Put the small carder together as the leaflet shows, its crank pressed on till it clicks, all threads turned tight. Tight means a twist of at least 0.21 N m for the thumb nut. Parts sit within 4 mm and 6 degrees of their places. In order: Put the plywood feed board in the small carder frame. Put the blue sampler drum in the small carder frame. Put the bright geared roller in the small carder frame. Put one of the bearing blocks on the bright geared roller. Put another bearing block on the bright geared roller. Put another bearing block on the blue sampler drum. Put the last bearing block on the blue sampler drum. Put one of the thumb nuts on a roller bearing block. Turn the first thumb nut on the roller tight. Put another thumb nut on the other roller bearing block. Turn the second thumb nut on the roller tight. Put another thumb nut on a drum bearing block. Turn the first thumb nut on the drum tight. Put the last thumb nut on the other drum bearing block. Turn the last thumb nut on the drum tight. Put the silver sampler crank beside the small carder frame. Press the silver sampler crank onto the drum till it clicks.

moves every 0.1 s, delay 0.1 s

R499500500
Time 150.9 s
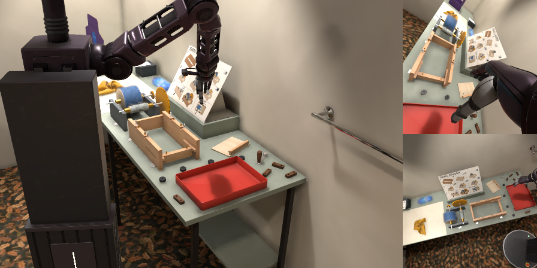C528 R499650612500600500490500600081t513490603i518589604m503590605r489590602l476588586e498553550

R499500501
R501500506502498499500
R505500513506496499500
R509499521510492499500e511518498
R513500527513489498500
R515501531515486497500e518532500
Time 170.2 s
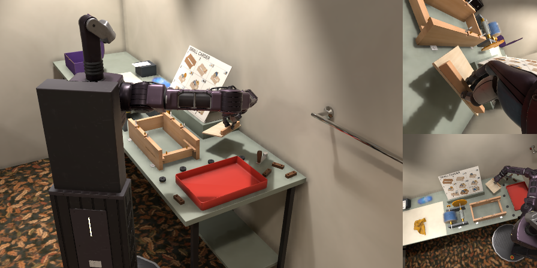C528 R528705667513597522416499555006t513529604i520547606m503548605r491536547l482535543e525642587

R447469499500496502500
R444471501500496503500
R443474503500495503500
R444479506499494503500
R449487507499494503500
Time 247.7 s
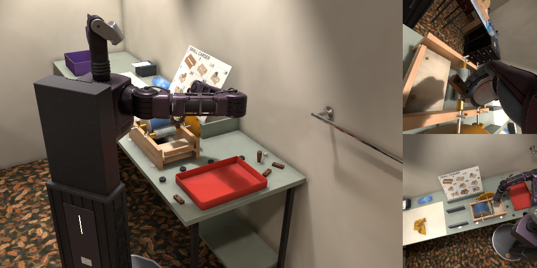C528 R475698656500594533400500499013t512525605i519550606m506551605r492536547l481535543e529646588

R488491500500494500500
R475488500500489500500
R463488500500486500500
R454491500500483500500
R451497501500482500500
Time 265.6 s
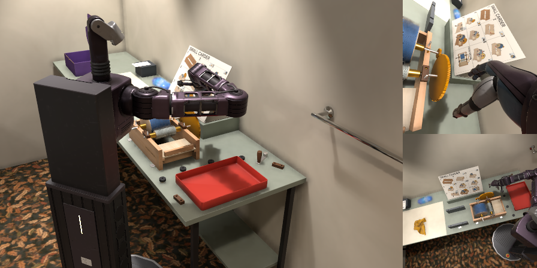C528 R504680664508600500521498598074t513496605i520582605m505582605r492534555l482532549e530644581

R542508480501528503500
R542511480501528503500
R543513481501527503500
R543515481502527502500
R543517481502527502500
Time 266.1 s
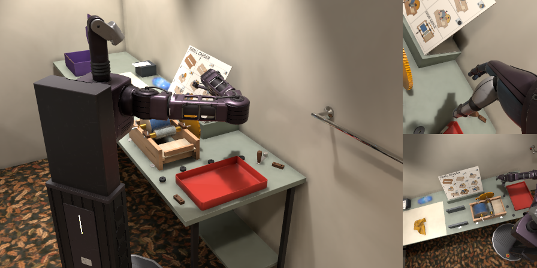C528 R525685654501600500564499577074t513496605i520582605m505582605r492534555l482532550e529645570

R542518482502527502500
R542520482502527502500
R541521483503526501500
R542522484503526501500
R542523484503527501500
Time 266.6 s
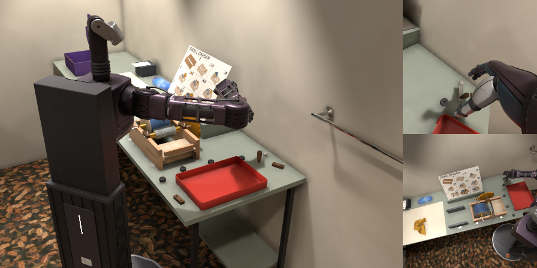C528 R547695646498600505591500541074t513496605i520582605m505582605r492534555l482532550e529646566

R541524484503527500500
R540526485503527500500e501505507
R540527486503527500500e501505511
R538528487504526499500e502507518
R537530488504527499500
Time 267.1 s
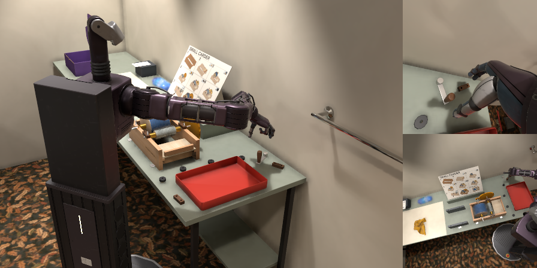C528 R568707638500599510600500495074t512496605i520582605m505582605r492534555l482532550e529649570

R535532489503527499500
R530533491503526499500
R524533493503524498500
R515528496502519498500
R507521499501513498500
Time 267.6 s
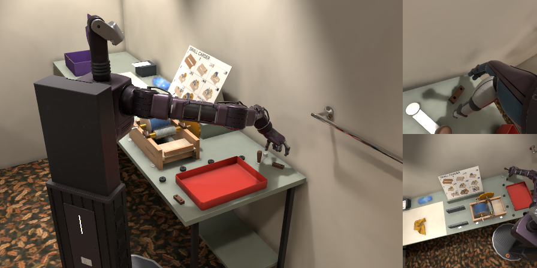C528 R584723633507599515589501453074t512496605i520582605m505582605r492534555l482532550e528657583

R501511501501506499500
hold
hold
R498499500500500500500
hold
R499501500t500504500i500495500m500495500
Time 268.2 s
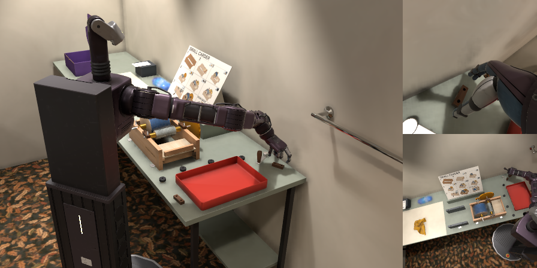C528 R585728633509599515584500446074t512496605i520582605m505582605r492534555l482532550e528659585

R499505499500501500500
R500510498i500495500m500495500
R500514498500501500500t500503500i500495500m500495500
R499515499t500503500i500495500m500495500
R499514499t500503500i500495500m500495500
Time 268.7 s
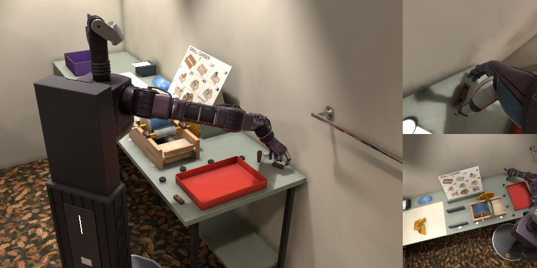C528 R585733633509599515584501445061t513501605i520574605m505575605r492534555l482532550e527662587

R499510500t500503500i500495500m500495500
R499506500t500503500i500495500m500495500
R499503500i500495500m500495500
Rt500503500i500495500m500495500
Rt500503500i500495500m500495500
